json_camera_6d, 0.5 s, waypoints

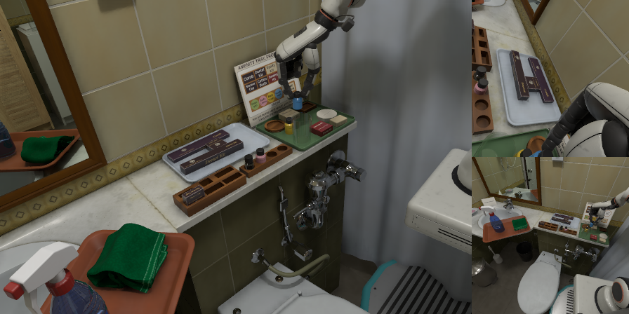R 173 -185 1051, 12 82 56, -99 4 15, 5, tips 22 46 176, 23 83 179, 9 62 91, -14 59 81, -31 59 73. Base. Camera 577, -12 -83 -55
{"arm": {"position": [0.173, -0.185, 1.051], "rotation": [-0.102, 0.571, -0.815, -0.988, 0.038, 0.150], "gripper": 0.005, "thumb": [0.022, 0.046, 0.176], "index": [0.023, 0.083, 0.179], "middle": [0.009, 0.062, 0.091], "ring": [-0.014, 0.059, 0.081], "little": [-0.031, 0.059, 0.073]}, "base": [0.000, 0.000, 0.000]}

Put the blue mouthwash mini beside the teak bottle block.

{"arm": {"position": [0.128, -0.134, 0.979], "rotation": [-0.101, 0.568, -0.817, -0.988, 0.042, 0.151], "gripper": 0.000, "thumb": [0.022, 0.058, 0.173], "index": [0.024, 0.071, 0.175], "middle": [0.009, 0.064, 0.089], "ring": [-0.014, 0.060, 0.079], "little": [-0.031, 0.060, 0.072]}, "base": [0.000, 0.000, 0.000]}
